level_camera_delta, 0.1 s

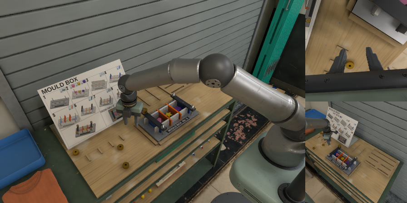R -101 702 679, 0 100 0, 97 0 -24, 41. Camera 807, 0 64 77, 100 0 0

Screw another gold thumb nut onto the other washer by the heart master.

R489508484500448500500
